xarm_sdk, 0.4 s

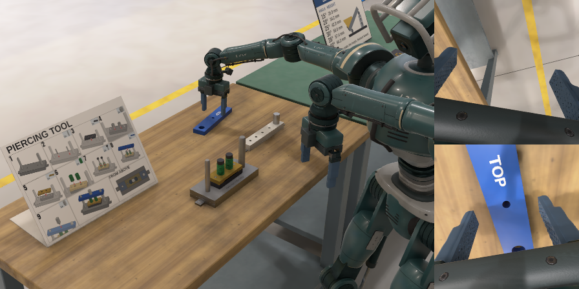R 340 -719 52, 2 1 -100, -64 77 0, 72. L 401 116 299, 0 0 -100, 0 100 0, 110. Base. Camera 1055 1103 1052, -32 -80 -51, -93 37 0
right.set_servo_cartesian([340.2, -718.9, 52.0, -180.0, 1.2, -140.5])
right.set_gripper_position(553)
left.set_servo_cartesian([400.6, 116.0, 299.3, -180.0, 0.1, -179.9])
left.set_gripper_position(850)
base.move(0.0, 0.0, 0.0)

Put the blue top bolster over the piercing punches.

right.set_servo_cartesian([340.0, -718.7, 47.8, -179.9, 1.1, -140.4])
left.set_servo_cartesian([400.4, 116.3, 299.4, -180.0, 0.1, -179.9])
